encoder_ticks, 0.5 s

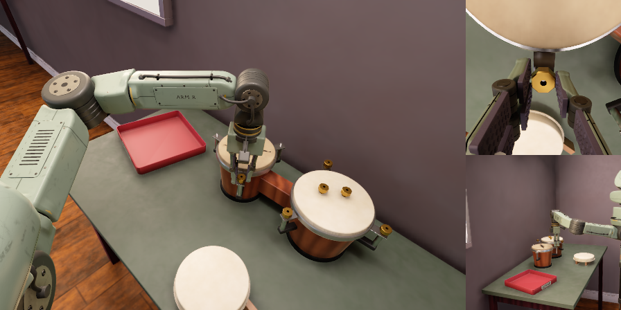R joints -14 102 81 101 -104 -96 -88, 619 -303 175, 0 0 -100, 0 -100 0, 23. Torso joints 616. Base. Camera 122 -303 697, 74 4 -68, 12 -99 7
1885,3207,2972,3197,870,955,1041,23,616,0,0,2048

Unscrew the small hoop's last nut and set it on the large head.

1880,3256,3011,3193,827,999,441,14,616,0,0,2048
